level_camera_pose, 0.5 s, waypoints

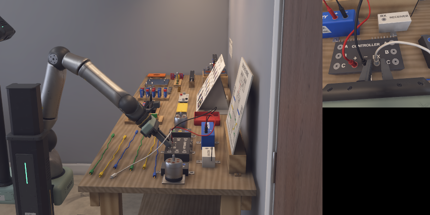R 15 615 1736, 70 71 -6, -9 0 -100, 21. Base. Camera 670, 0 26 97, 100 2 0
R504654684570571494491500400021 B500500500

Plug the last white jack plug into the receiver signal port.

R500651684570571494492500400021
